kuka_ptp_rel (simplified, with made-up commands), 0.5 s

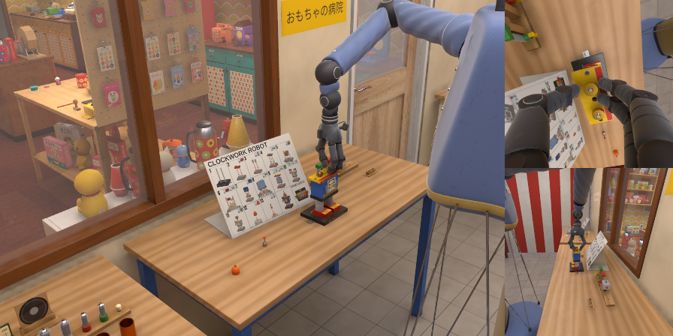R joints 99 50 -119 126 -69 -8 21, 576 -267 199, 1 0 -100, -79 61 0, 30, tips 0 -27 176, 15 25 178, -15 26 178. Torso joints 886. Base. Camera 20 1373 1000, 43 -80 -42, -89 -46 -5

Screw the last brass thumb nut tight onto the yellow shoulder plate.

PTP_REL {A1 1.11, A2 -0.40, A3 -1.33, A4 0.17, A5 0.92, A6 0.28, A7 -50.96}
GRIP(30.0)
SET_torso({t1 -1.6})
